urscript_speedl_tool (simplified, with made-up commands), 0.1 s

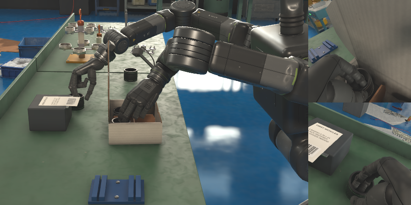R -229 507 1315, -3 94 -34, -100 -6 -8, 12, tips 15 33 124, 24 60 125, 6 61 125, -10 40 66, -22 39 60. L -71 497 1113, -41 91 4, 38 12 92, 1, tips 15 -39 124, 23 -56 125, 6 -54 125, -10 -43 56, -22 -41 51. Base. Camera 548, 1 37 93, 100 -3 0

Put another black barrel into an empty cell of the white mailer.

right: speedl(in_tool([0.000, 0.000, 0.000, 0.00, 0.00, 0.00]), a=5)
right: rq_move(222)
right: set_thumb([0.000, 0.000, 0.000])
right: set_index([0.000, 0.000, 0.000])
right: set_middle([0.000, 0.000, 0.000])
right: set_ring([0.000, 0.000, 0.000])
right: set_little([0.000, 0.000, 0.000])
left: speedl(in_tool([-0.009, 0.007, 0.021, 0.00, 0.00, 0.00]), a=5)
left: rq_move(255)
left: set_thumb([0.000, 0.000, 0.000])
left: set_index([0.000, 0.000, 0.000])
left: set_middle([0.000, 0.000, 0.000])
left: set_ring([0.000, 0.000, 0.000])
left: set_little([0.000, 0.000, 0.000])
set_base([0.000, 0.000, 0.00])
